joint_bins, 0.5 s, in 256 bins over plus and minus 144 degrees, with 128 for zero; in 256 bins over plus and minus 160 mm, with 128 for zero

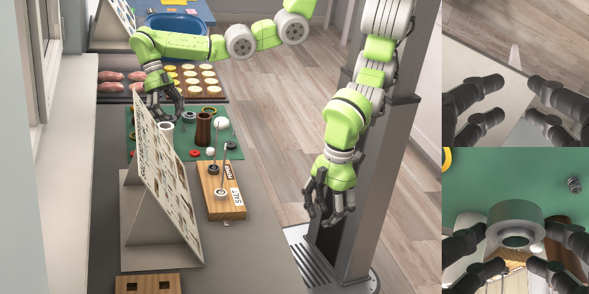R joints 14 10 48 37 151 150 -87, 518 -180 82, -19 56 -80, -94 -33 0, 49, tips 18 -32 146, 18 33 146, -18 18 143, -18 -18 143. L joints 45 -10 80 48 109 160 -11, 384 501 178, -1 0 -100, -26 97 0, 21, tips 18 18 147, 18 -18 147, -18 -18 146, -18 18 147. Torso joints 709. Base. Camera 994 1253 887, -36 -78 -51, -92 37 8

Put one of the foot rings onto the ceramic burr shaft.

122 110 132 162 138 124 169 69 128 128 128 128 128 128 128 128 128 128 128 128 128 128 128 128 128 128 128 43 128 128 128 128 128 128 128 128 128 128 128 128 128 128 128 128
